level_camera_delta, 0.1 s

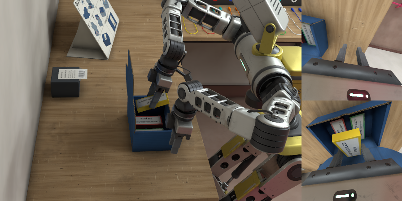R 55 952 1391, -30 95 -4, 12 0 -99, 54. L 125 963 1158, -15 99 0, 9 2 -100, 31. Base. Camera 1093, 3 57 82, 100 -5 0

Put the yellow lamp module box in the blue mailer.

R496518500500500500498 L500500500
